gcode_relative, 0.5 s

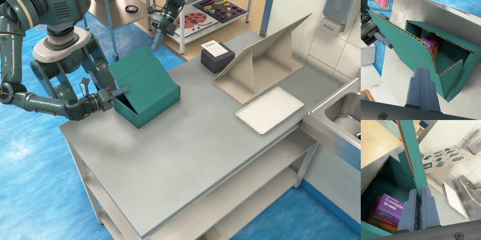R 525 -135 1001, 24 97 -10, 60 -7 80, 5. L 508 69 1076, 3 -71 -71, 8 71 -70, 0. Base. Camera 1297 -778 1888, -42 54 -73, 79 61 -1

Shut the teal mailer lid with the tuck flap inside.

T1 G91 G1 X-0.5 Y-0.1 Z0.5 A0.0 B0.0 C0.0 S0.0
T2 G91 G1 X-42.4 Y-59.3 Z-34.9 A-0.4 B-3.0 C3.3 S0.1
